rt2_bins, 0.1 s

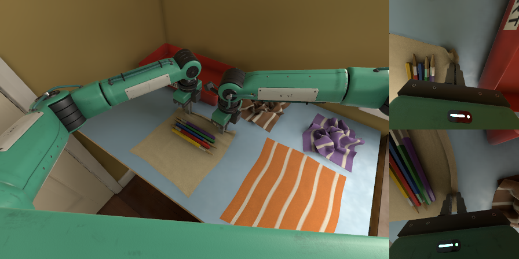R 541 -70 13, 1 0 -100, 82 -57 1, 12. L 623 64 14, 0 0 -100, 85 -53 0, 2. Base. Head 4 54. Camera 128 5 572, 58 4 -81, 7 -100 0

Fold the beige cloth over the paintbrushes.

0 127 128 128 128 128 128 236 128 128 128 128 128 128 248 128 128 128 128 128
